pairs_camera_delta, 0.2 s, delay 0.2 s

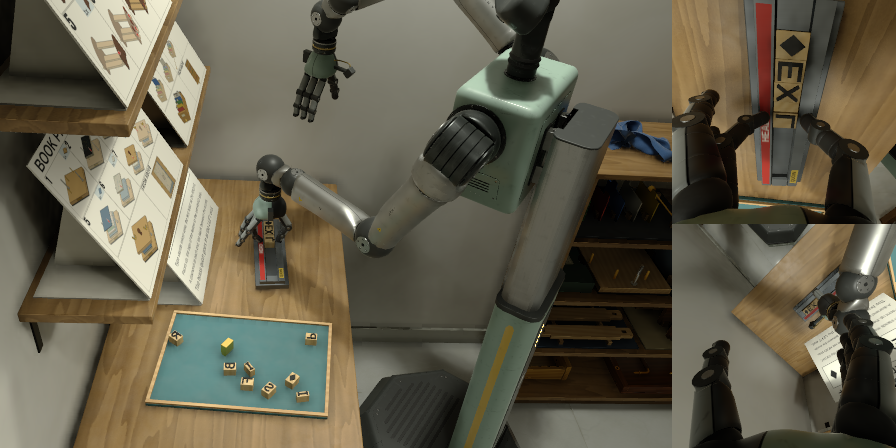R -43 -317 1693, -8 79 61, -54 48 -70, 126, tips 0 -75 145, 23 74 147, 0 74 147, -23 74 147. L -190 39 1832, -8 79 61, 99 -1 15, 35, tips 0 28 145, 23 -78 145, 0 -24 147, -23 -86 142. Base. Camera 1205, 9 -79 -61

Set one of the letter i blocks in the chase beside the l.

R: position x=+0 y=+0 z=+0 rotation rx=+0.0 ry=+0.0 rz=-0.1 | L: position x=+9 y=-6 z=-38 rotation rx=+0.1 ry=-0.6 rz=-0.4 grip=-1 thumb thumb_x=+0 thumb_y=-1 thumb_z=+0 index index_x=+0 index_y=-17 index_z=-9 middle middle_x=+0 middle_y=-1 middle_z=+0 ring ring_x=+0 ring_y=-9 ring_z=-6
